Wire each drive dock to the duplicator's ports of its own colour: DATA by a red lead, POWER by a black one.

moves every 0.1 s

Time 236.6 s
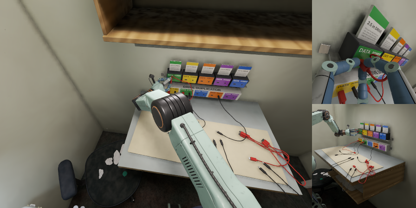C550 R520634413571497571571501429010t500482645i510502644m489502643e509581311 E508550

R501500507500500500500
hold
hold
R500500507501498503500
R500500507501497504500
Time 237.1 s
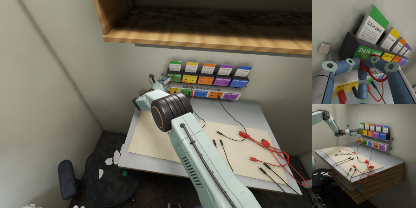C550 R520634413571498571571501429010t500482645i510502644m489502643e509580311 E508550

R500500507500499498500
R499501508499502492500t500495503
R499500508499502496500t500493504
R500500507500499502500t500490505
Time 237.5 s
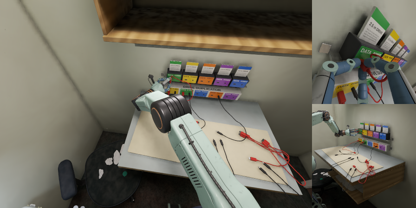C550 R519635413571495570570498429009t500484645i510503644m489502644e508583311 E508550

R501499506501498503500t500486505
Rt500482505
Rt500478505
hold
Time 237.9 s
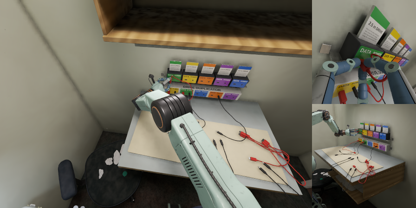C550 R520635413571497571571500429010t500483645i510502644m489502644e509581311 E508550

hold
R500500505
R499500502
R499500501
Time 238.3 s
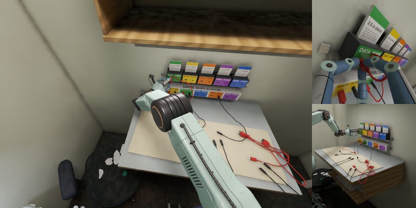C550 R520635412571497571571500429011t500481645i511501644m489501643e509581311 E508550

R498500500
R498500500
hold
R498500503
